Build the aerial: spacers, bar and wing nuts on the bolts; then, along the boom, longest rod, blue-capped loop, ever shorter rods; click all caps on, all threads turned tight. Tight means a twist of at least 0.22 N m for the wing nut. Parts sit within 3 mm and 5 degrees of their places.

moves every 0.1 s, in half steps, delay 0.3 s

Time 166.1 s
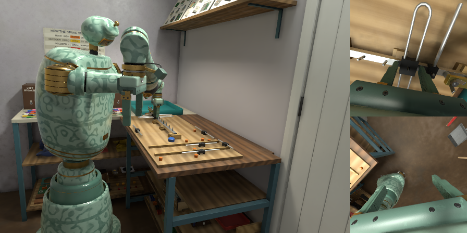C513 R471549420500600500487500401110e473527485 L473598651499600500463500593051e402544663

L523480406500484500500
L524488398499484502500
L524490398497484501500
L522490397498484499500
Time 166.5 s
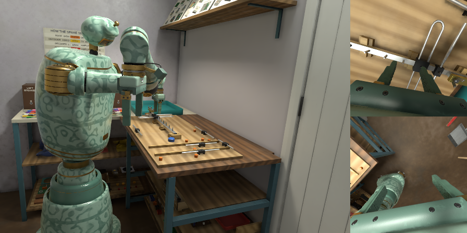C513 R471549420500600500487500401110e473527485 L476590638500600500455500589057e407538665

L522488397498482499500
L525488396498482499500e604452473
L525488396498484499500e609442462
L524488398498484499500
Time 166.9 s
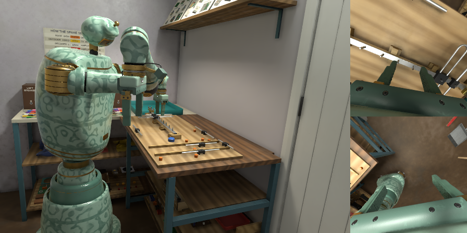C513 R471549420500600500487500401110e473527485 L481588617499600501444499583057e425529665

L524488398498482499500
L524490398498482499500
L525494396498484499500
L524502398498484499500
